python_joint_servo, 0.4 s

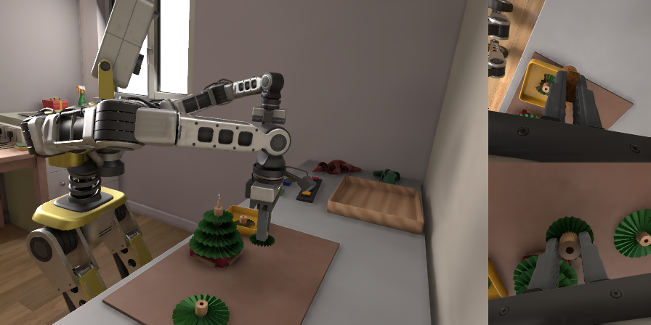R joints 105 22 -110 58 -71 85 -147, 576 -172 147, 0 0 -100, 0 -100 0, 23. L joints 118 47 -101 85 108 -101 133, 478 267 259, 0 0 -100, 100 9 0, 9. Torso joints 374. Base. Camera 688 -790 471, -25 93 -26, 96 28 7
right.servo_j([1.829, 0.378, -1.923, 1.020, -1.233, 1.484, -2.557])
right.gripper.move(0.023)
left.servo_j([2.060, 0.817, -1.769, 1.481, 1.890, -1.762, 2.322])
left.gripper.move(0.009)
torso.move(0.374)
base.move(0.000, 0.000, 0.000)

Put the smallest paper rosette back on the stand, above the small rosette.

right.servo_j([2.013, 0.413, -1.895, 1.236, -1.146, 1.584, -2.384])
right.gripper.move(0.020)
left.servo_j([2.059, 0.817, -1.769, 1.482, 1.889, -1.761, 2.323])
left.gripper.move(0.008)
